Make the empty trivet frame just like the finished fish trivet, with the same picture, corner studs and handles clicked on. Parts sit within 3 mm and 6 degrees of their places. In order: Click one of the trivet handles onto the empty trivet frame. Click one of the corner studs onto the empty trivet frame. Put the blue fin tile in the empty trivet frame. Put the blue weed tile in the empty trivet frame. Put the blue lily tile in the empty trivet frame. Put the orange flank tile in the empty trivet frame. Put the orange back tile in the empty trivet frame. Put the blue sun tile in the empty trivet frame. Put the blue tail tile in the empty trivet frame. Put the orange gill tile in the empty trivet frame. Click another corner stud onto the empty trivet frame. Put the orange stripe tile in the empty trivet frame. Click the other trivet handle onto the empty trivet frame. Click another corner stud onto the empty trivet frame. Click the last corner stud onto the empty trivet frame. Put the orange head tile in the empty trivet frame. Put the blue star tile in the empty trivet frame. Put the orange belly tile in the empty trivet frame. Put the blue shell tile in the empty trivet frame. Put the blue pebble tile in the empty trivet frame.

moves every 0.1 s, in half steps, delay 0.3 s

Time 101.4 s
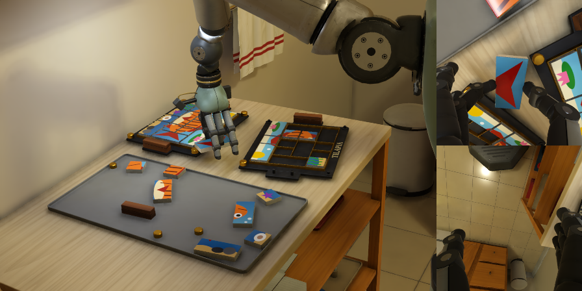C526 R623641598501600500403501525126t500425645i523574647m500574647r477574647e685539566 L488678623500600499462501593036t500528644i523422645m500474646r477422645e489558562

L615496557500538498500
L613498557500538500500
L612496555500538500500
L603494549500536498500
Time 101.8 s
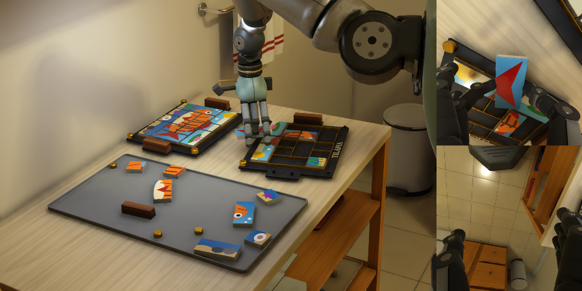C526 R623641598501600500403501525126t500425645i523574647m500574647r477574647e685539566 L513678636500600499489501599036t500528644i523422645m500474646r477422645e500556577

L582500539502532498500e552514545
L561510530502528498500e537524538
L541514520502520498500e533520531
L526512511502512500500e526514521
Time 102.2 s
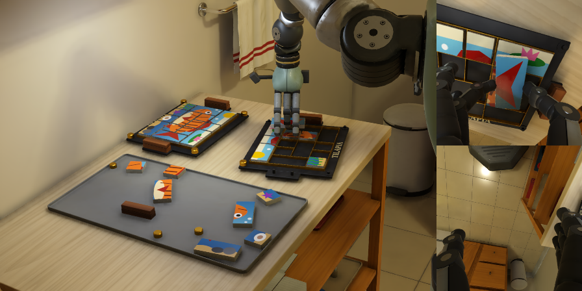C526 R623641598501600500403501525126t500425645i523574647m500574647r477574647e685539566 L537678648499600498518502598036t500528644i523422645m500474646r477422645e517554592

L513508505500506500500
hold
hold
L501496496502500500500
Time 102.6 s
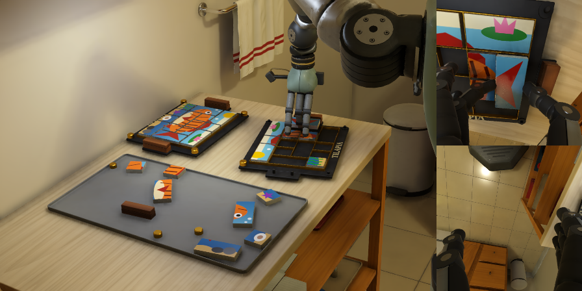C526 R623641598501600500403501525126t500425645i523574647m500574647r477574647e685539566 L545682652499600498531502595036t500528644i523422645m500474646r477422645e524558598

hold
L500496498
hold
hold
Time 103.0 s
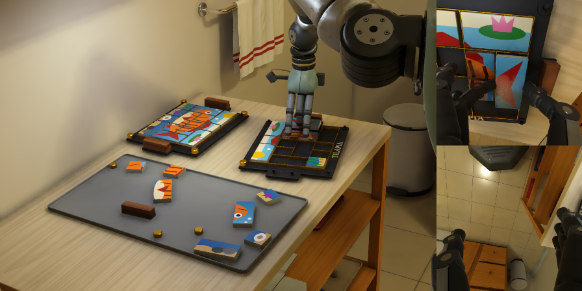C526 R623641598501600500403501525126t500425645i523574647m500574647r477574647e685539566 L545682652499600499531501595036t500528644i523422645m500474646r477422645e524558598

L500496498
L498496500
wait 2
L503496496
L503498496500500502500
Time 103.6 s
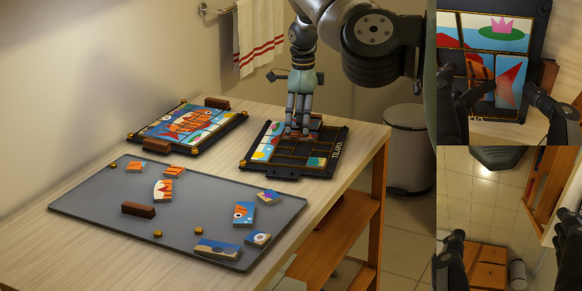C526 R623641598501600500403501525126t500425645i523574647m500574647r477574647e685539566 L545682652499600499531501595036t500528644i523422645m500474646r477422645e524558598

L504502499493500503500
L506506499487500504500e524524523
L506506499489500504500
L505504497493500503500
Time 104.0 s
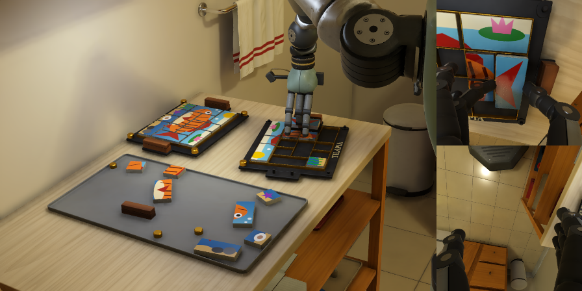C526 R623641598501600500403501525126t500425645i523574647m500574647r477574647e685539566 L545682652499600499531502595036t500528644i523422645m500474646r477422645e524558598

hold
L501498496
L501498496
hold
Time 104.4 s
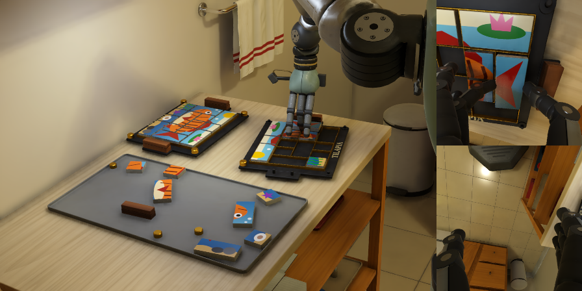C526 R623641598501600500403501525126t500425645i523574647m500574647r477574647e685539566 L546684652497600491531510595036t500528644i523422645m500474646r477422645e528561602

hold
hold
hold
L503498496
hold
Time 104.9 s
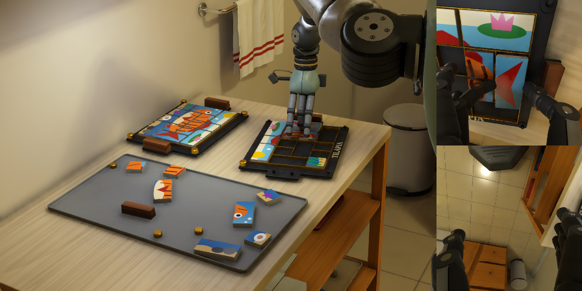C526 R623641598501600500403501525126t500425645i523574647m500574647r477574647e685539566 L546684652496600491531510595036t500528644i523422645m500474646r477422645e529561602

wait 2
L500500498t500496499m500506498
L500502498t500499500m500501500
Lt500501500m500499500
Lt500501500
Lt500501500m500499501
L501498496t500501500m500498501
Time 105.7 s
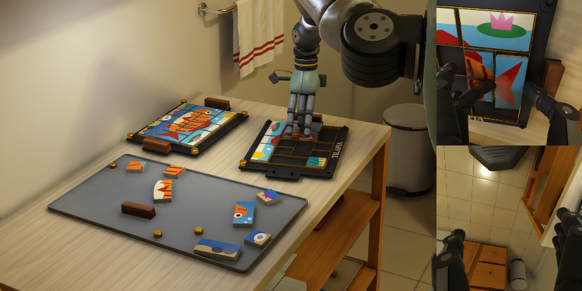C526 R623641598501600500403501525126t500425645i523574647m500574647r477574647e685539566 L546684652496600491531510595038t500529645i523422645m500474646r477422645e529562602

L501486496t500505500i500498499m500494501r500498499e494500497
L499472496t500508500i500487493m500488501r500487493
L489464494t500508500i500486492m500490500r500486492
L478466489i500486492m500494500r500486492
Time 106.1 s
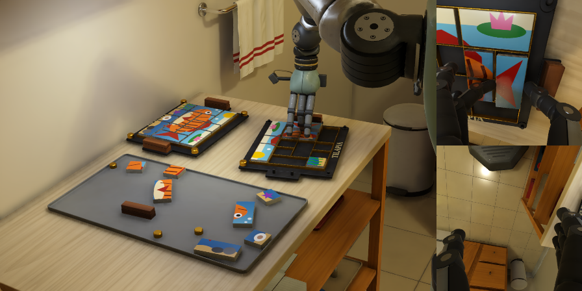C526 R623641598501600500403501525126t500425645i523574647m500574647r477574647e685539566 L546684652496599491531510595039t500530645i523422645m500473646r477422645e529562602

L455480479502498500500i500487491r500488491
L430492470502496498500i500489492r500490492
L403498463502496498500i500493494r500493494
L388500458502496498500r500495496
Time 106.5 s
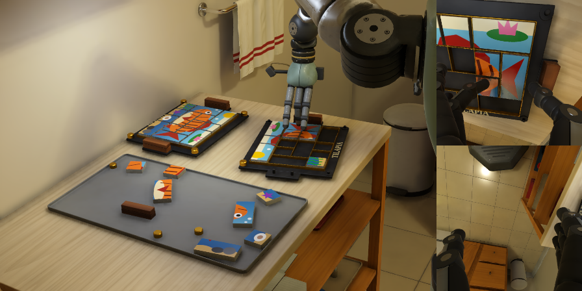C526 R623641598501600500403501525126t500425645i523574647m500574647r477574647e685539566 L542677651496600491531510595058t500538645i523407637m500463647r477407637e523557597

L379500452502496500500i500499499
L383498452502496500500
L383496452502494500500
L381498452502494500500i500496497
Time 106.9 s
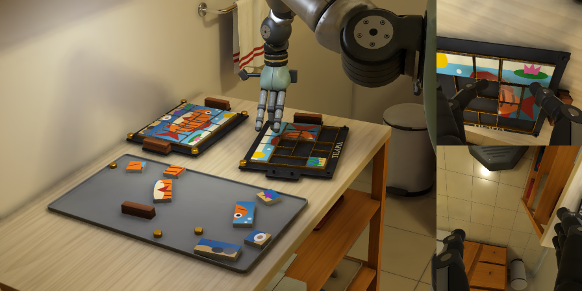C526 R623641598501600500403501525126t500425645i523574647m500574647r477574647e685539566 L523677644498600493528508596059t500539645i523400632m500463647r477398630e511557589

L383498454502496500500
L381498454502496498500i500498498
L383498454502494498500
L383498452502494500500
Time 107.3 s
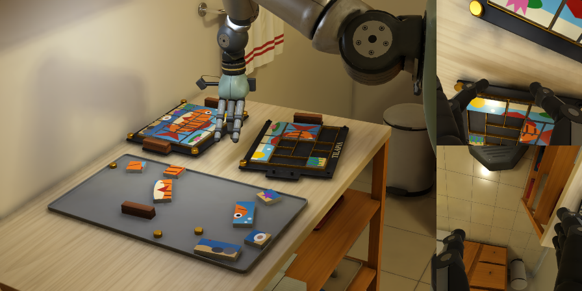C526 R623641598501600500403501525126t500425645i523574647m500574647r477574647e686539566 L497677634498600494525506597059t500539645i523399631m500463647r477397629e498559576

L381498452502496500500
L385498455502496500500
L394498459502494500500
L403498463502494500500
